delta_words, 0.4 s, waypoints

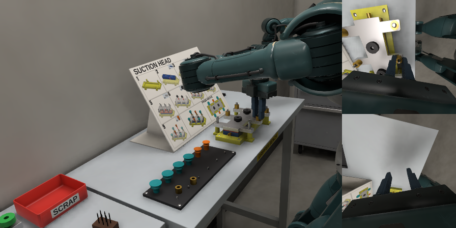R 383 347 1268, 0 100 -1, 98 0 -20, 41. L 270 403 1005, 0 100 0, 57 0 -82, 16. Base. Camera 468, -3 35 94, 100 8 0

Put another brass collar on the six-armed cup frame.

R tipaway 0 L right 0 tipaway 0 open 14 B500501500
